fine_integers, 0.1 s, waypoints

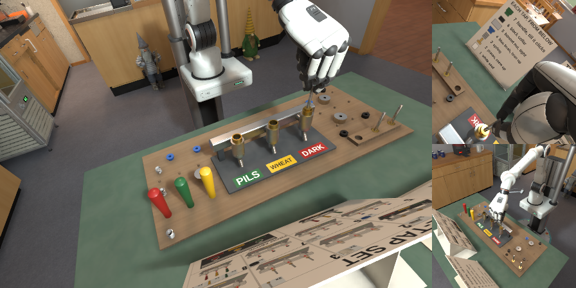R 649 105 217, 0 0 -100, 94 35 0, 0, tips 21 55 177, 23 79 178, 9 63 94, -15 59 84, -31 58 76. Base. Camera 1019 -261 518, -69 16 -70, 36 92 -14
64925,10546,21719,-17869,-25836,47,0,2137,5466,17677,2282,7927,17812,938,6269,9401,-1453,5893,8435,-3079,5794,7585,0,0,0

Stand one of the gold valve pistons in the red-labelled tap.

64904,10539,21796,-17784,-25896,-4,0,2236,6130,17497,2379,7302,17621,934,6256,9370,-1473,5922,8433,-3036,5793,7565,1,79,-3
